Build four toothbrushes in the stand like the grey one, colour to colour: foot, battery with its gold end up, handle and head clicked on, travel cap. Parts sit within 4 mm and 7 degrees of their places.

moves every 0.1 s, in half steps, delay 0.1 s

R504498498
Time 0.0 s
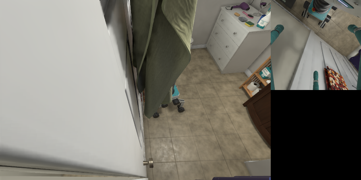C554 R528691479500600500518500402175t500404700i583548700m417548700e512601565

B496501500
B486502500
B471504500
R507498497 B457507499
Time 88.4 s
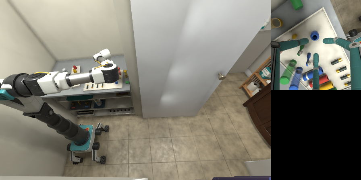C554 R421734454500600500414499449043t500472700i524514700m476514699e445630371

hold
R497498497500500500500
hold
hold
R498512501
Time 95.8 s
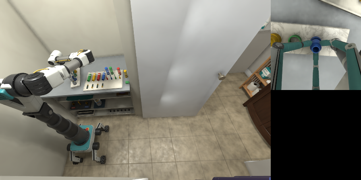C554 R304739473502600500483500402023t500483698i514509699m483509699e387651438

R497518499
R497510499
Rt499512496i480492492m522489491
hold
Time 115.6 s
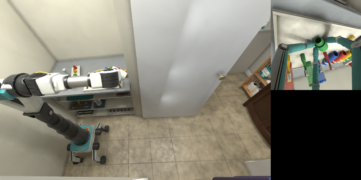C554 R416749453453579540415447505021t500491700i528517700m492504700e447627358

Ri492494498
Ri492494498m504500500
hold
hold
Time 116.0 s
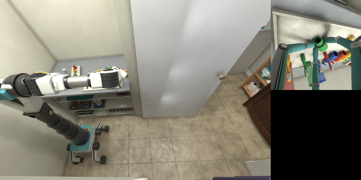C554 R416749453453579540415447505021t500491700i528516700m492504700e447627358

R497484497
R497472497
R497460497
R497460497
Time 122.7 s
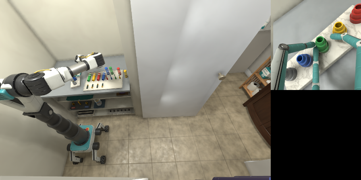C554 R301740485422562501554568550031t500492700i544524700m493503700e410649425

Rm499501499
Ri500501500m499502500
Rm499502500
Ri501502499
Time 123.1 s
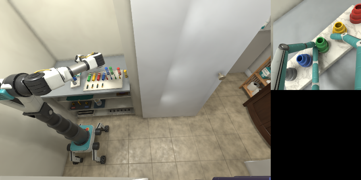C554 R301740485422562501554568550031t500492700i544524700m493503700e410649425

hold
R498498495
R497498488
R504484485
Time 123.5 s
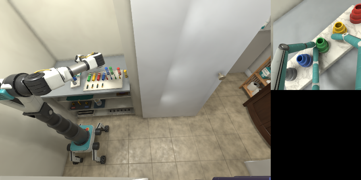C554 R301740485422562500554568550033t500492700i545526699m492504700e410649425

R519458487
R538430487501498497500
R561408484501496493500e553434468
R581402475500496485500
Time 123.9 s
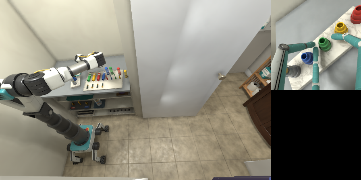C554 R305734483422563500554567550033t500492700i545526699m493504700e416643421

R597406468497498477500
R607422461493502470500
R613438459491506465500
R612454457489510461500
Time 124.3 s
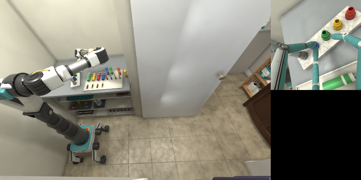C554 R319721479429570499561562550033t500492700i545526699m493504700e424632415

R610470456490514458500
R603482457490518457500e533456451
R594492456488520457500e528464455
R586500458489522459500e519472468
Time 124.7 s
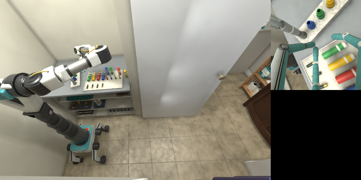C554 R341716471449586499579547540033t500492700i545526699m493504700e433621403

R580508458487524460500
R577514457487524460500
R573522457485524461500
R570532456485524461500
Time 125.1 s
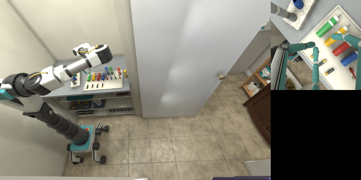C554 R356718464469595498592530526033t500492700i545526699m493504700e435618399

R566544456486524463500
R560558454487524462500
R551576453487524462500
R538582457490520467500
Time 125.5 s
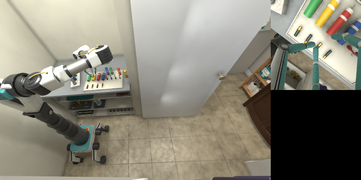C554 R369727457489599493599512511033t500492700i545526699m493504700e434620400

R523576468e491538515
R512558477498506490500
hold
hold
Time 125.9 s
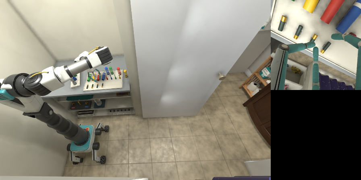C554 R374738452500599489600501503033t500492700i545526699m493504700e433624403

R497500497
hold
hold
Rt500497499i492495500m502499499
Ri494497501
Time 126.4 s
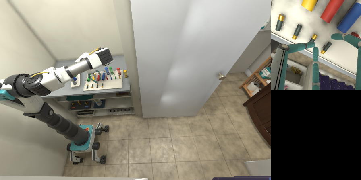C554 R374740451500599489600500503033t500492700i545526699m493504700e433625403

Rt500497499i497498502
Rt500496500i497498502
Rt500495500i495497501
Rt500494500i494497500
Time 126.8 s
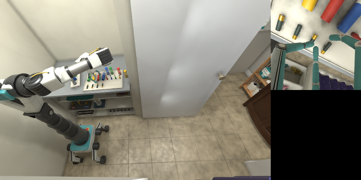C554 R374740451500599489600500503030t500487699i539522701m494503699e433625403

Rt500494500i494496500
Rt500494500i494497500
Rt500493500i494497500
Rt500493500i494497500
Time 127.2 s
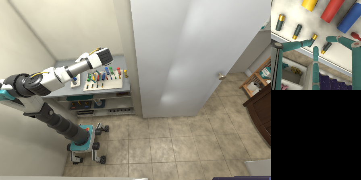C554 R374740451500599489600500503029t500478699i530518701m494503699e433625403

Rt500493501i494497500
Rt500494501i495497500
Ri495497500
Ri495496500
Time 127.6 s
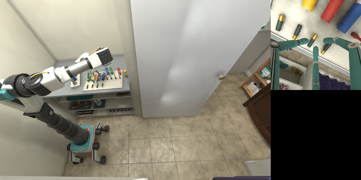C554 R374740451500599489600500503030t500470700i523514701m494503699e433625403

R499506498i492495500
R503522501i492495499
R503538501i491495499
R503548501i491495499e498532501
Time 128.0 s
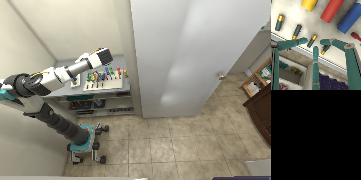C554 R374742451500599489600500503023t500469700i514508701m494503699e433626404

R499548498i492496499e499536498
R498540496
R498530496
hold
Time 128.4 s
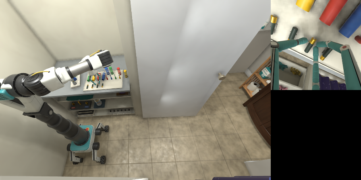C554 R375750451500599489600500503017t500469700i506504700m494503699e432632404

hold
Ri501500500
Ri502499500
R499502498i502499501
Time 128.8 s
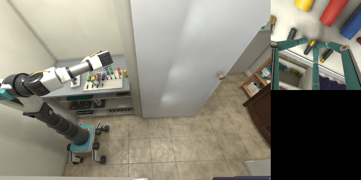C554 R374751452500599490600500503017t500469700i505503699m494503699e432632404

Ri503498501
R497498497t500499500i503498502
R495494498
hold
Rt500501500i500501500
Ri499503499
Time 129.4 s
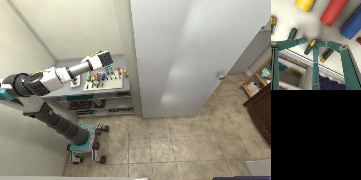C554 R374750451500599489600500503017t500468700i506502700m494503699e432632404

R497496497i498504498
Ri499501499
Ri500499500
Rt500506501
hold
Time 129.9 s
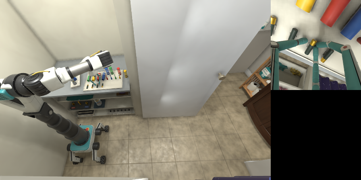C554 R374750451500599489600500503016t500471700i506504699m494503699e432632405

Rt500506501
Rt500508500
Rt500508499
Rt500509499
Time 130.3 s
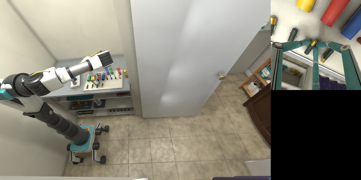C554 R374750451500599490600500503011t500479701i506504699m494503699e432632405

R499498498t500509499i499499500
Rt500510498i499497500
Rt500511497i499495500m501499500
Rt500512497i498493500
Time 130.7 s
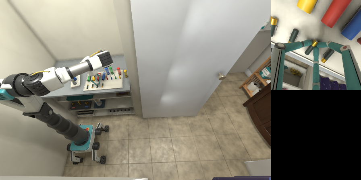C554 R374750451500599490600500503009t500482701i506505700m494504699e432632405

Rt500513497i498491499m502497501
Rt500514496i498489497m502495500
hold
Rt500508498i499498498m500498498
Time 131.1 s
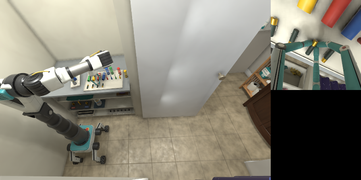C554 R374750451500599489600500503009t500483701i506505701m494505701e432632404

R499498498t500512497i499497498m500497498
R499488498t500513496i499495497m499496498
R499474498t500514496i499492497m500494498
R499464498i498489497m501492498
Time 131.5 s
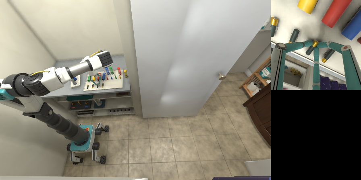C554 R374749451500599489600500503009t500484701i506507699m494506699e432631404

R497460497t500514496i497487498m501490499
R497470497
hold
hold
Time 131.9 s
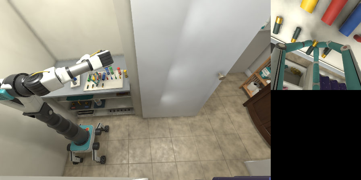C554 R374744451500599490600500503008t500484701i506505700m494505700e433630403

hold
hold
R489468505503494507500
R479440516507488516500
R462412532515478528500
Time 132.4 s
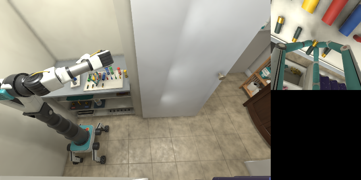C554 R373740452497600491600504505008t500484701i506505700m494504700e434628401

R446402546519470538500
R431406557527462545500e517480469
R421418568531458550500e512486477
R413432576539456553500e507494486
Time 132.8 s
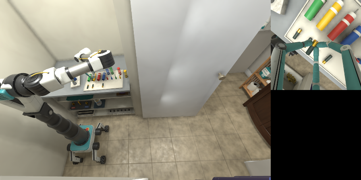C554 R363727460478598500595521523008t500484701i506505700m494504700e436626397

R408446580544456555500
R405458581550458554500
R403468582555458555500
R401478583558460553500
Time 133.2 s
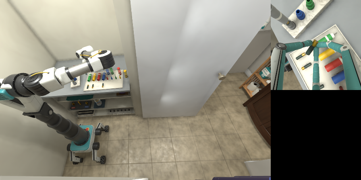C554 R344717477445582515573539556008t500484701i506505700m494504700e437627396

R399488584564464550500
R398496587567470547500
R396502587569474546500
R392508587569478542500
